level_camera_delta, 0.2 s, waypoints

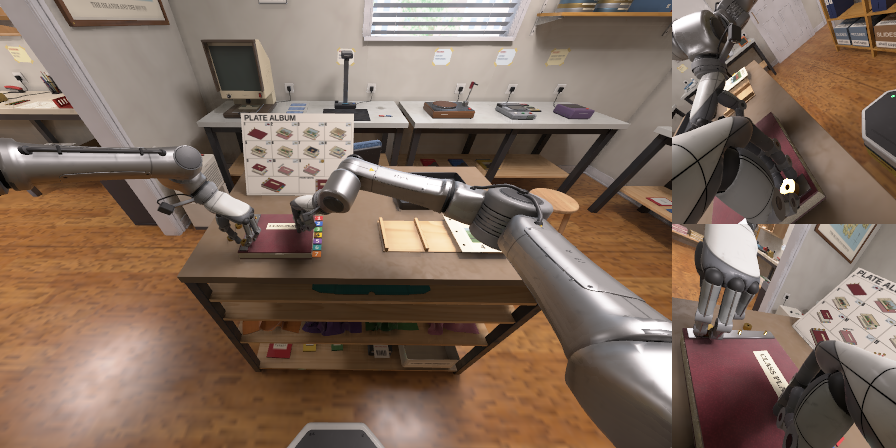R -109 474 499, -18 98 1, -63 -12 77, 0, tips 22 48 87, 18 52 135, 7 47 80, -11 44 72. L -264 464 445, -1 100 -1, -100 -1 6, 12, tips 16 -35 134, 26 -64 135, 7 -63 135, -11 -45 61. Base. Head 0 42. Camera 517, 0 67 74, 100 0 0

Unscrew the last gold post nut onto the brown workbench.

R501509500499500499500t500500501i498506502m499500499r500500500 L500499500501462499488t500491497i499505498m500505498r500499499 B500500500 E501500
